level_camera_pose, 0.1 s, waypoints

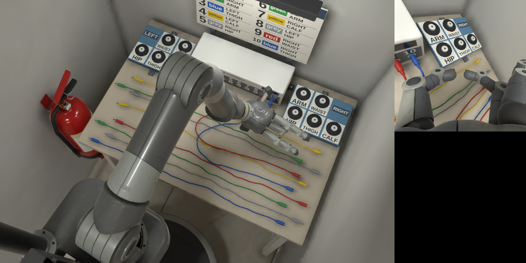R 246 1371 562, 74 66 7, 43 -40 -81, 15, tips 0 -20 157, 30 123 159, 0 18 160, -30 125 157. Base. Camera 1470, -3 93 36, 100 3 0
R561843390574566507543460419015t500500500i500500500m500500500r500500500 B500500500

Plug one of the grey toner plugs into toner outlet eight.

R569847379570570489516470406015i500503498m500499499
